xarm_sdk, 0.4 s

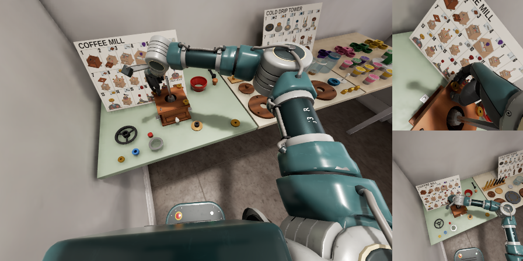R 604 139 119, 0 0 -100, 86 50 0, 29, tips 16 25 124, 24 69 125, 6 69 125, -10 40 67, -22 39 60. Base. Camera 124 -7 514, 54 -4 -84, -7 -100 0
arm.set_servo_cartesian([604.4, 138.9, 119.0, -179.9, -0.3, 120.3])
arm.set_gripper_position(254)
arm.move_thumb(15.6, 25.1, 124.3)
arm.move_index(23.7, 68.5, 125.3)
arm.move_middle(6.2, 68.8, 125.1)
arm.move_ring(-9.7, 40.0, 66.5)
arm.move_little(-21.6, 38.9, 59.9)
base.move(0.0, 0.0, 0.0)

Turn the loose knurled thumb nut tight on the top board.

arm.set_servo_cartesian([603.4, 141.5, 118.4, -179.8, -0.3, 120.3])
arm.set_gripper_position(230)
arm.move_thumb(15.0, 27.0, 124.3)
arm.move_index(23.7, 65.5, 125.3)
arm.move_middle(6.3, 66.9, 125.1)
arm.move_ring(-9.8, 40.0, 66.6)
arm.move_little(-21.4, 38.9, 60.0)
base.move(0.0, -0.1, 0.0)
